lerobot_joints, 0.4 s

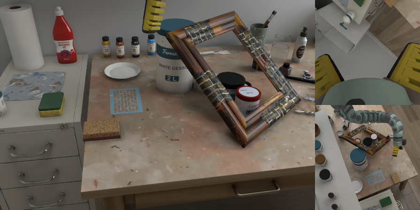R joints -77 11 -26 20 -82 -30 -12, 319 436 351, 60 28 -75, -80 12 -60, 87. Torso joints 800. Camera -86 889 515, 49 -67 -55, -80 -59 0
{"j1.pos": -76.7, "j2.pos": 10.6, "j3.pos": -25.6, "j4.pos": 20.1, "j5.pos": -82.2, "j6.pos": -30.5, "j7.pos": -12.3, "grip.pos": 100, "t1.pos": 799.8}

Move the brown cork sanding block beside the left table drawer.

{"j1.pos": -75.0, "j2.pos": 12.9, "j3.pos": -23.0, "j4.pos": 14.4, "j5.pos": -83.1, "j6.pos": -27.6, "j7.pos": -21.5, "grip.pos": 100, "t1.pos": 799.8}
